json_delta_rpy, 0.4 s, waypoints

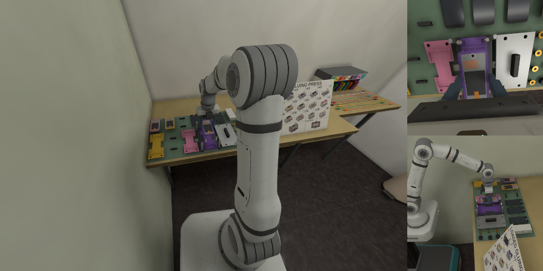R 560 64 958, 0 0 -100, 10 -99 0, 58. Camera 3 141 1456, 70 -7 -71, -10 -99 0

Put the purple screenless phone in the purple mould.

{"arm": {"position": {"x": -1.7, "y": -2.0, "z": -57.5}, "rotation": {"roll": -0.1, "pitch": 0.1, "yaw": 0.0}, "grip": 0.48}}
